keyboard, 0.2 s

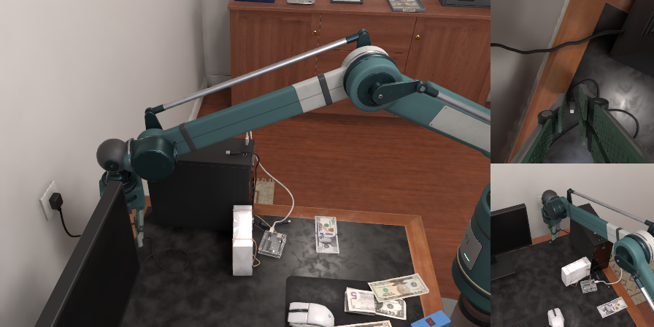R -327 1008 934, -1 100 4, 96 -1 27, 21. Camera 1065, 0 62 78, 100 0 0

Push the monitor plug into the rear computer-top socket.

> d1 f10 s2 i1
